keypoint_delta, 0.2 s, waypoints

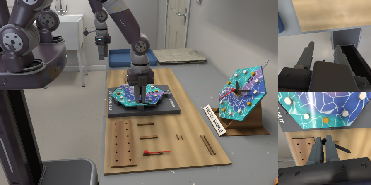R 5 434 786, 0 100 0, 97 0 24, 12. L -200 400 1229, 0 100 0, -19 0 -98, 51. Base. Camera 530, 0 46 89, 100 0 0

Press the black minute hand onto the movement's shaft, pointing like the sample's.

R500490559511500510489500494 L500500500499499499501500499 B500500500
